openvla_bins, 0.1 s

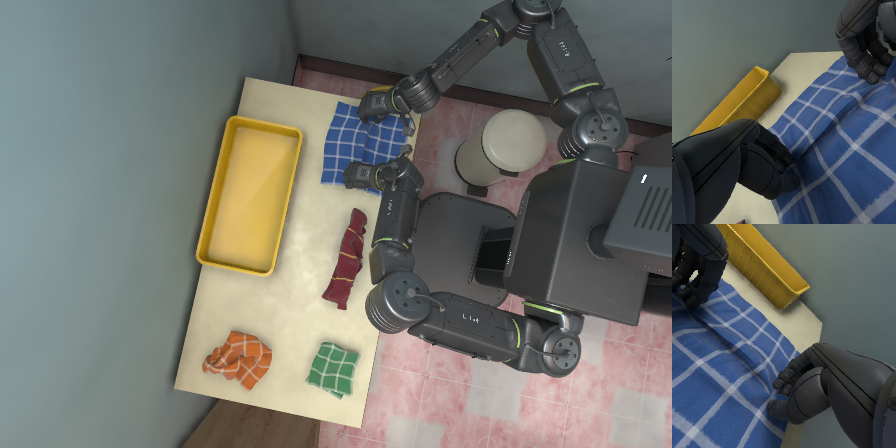R 92 -283 1007, 0 8 100, -99 -16 1, 13, tips 12 21 105, 18 47 106, 4 46 105, -10 46 102, -23 46 92. L 59 -129 995, -1 7 100, 96 28 -1, 12, tips 12 -23 104, 17 -49 106, 3 -47 105, -11 -43 102, -23 -48 92. Base. Camera 995, 0 -8 -100

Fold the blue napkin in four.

128 128 128 128 128 128 0 128 129 128 128 127 128 128 127 128 128 127 128 128 127 128 128 128 128 128 128 128 5 128 127 128 128 130 128 128 129 128 128 129 129 128 129 128 128 128 128
